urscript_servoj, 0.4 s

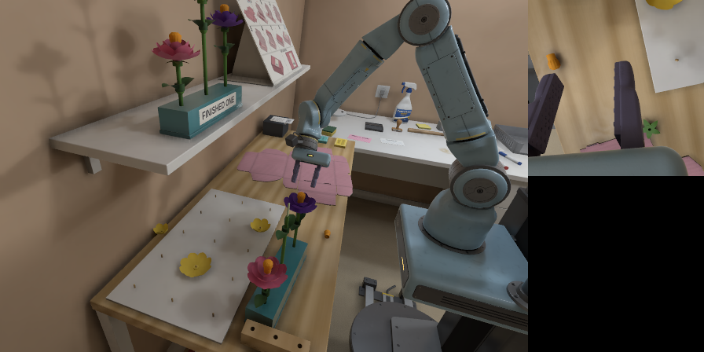R joints 10 29 5 118 36 55 35, 503 69 140, 4 59 -81, 100 -8 0, 44. Torso joints 481. Base. Camera 390 753 535, 25 -83 -50, -95 -32 6
servoj([0.1690, 0.5007, 0.0839, 2.0612, 0.6207, 0.9523, 0.6095])
rq_move(97)
set_torso([0.481])
set_base([0.000, 0.000, 0.0000])

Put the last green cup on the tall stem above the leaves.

servoj([0.3801, 0.6541, 0.0942, 2.0542, 0.7759, 0.9524, 0.3708])
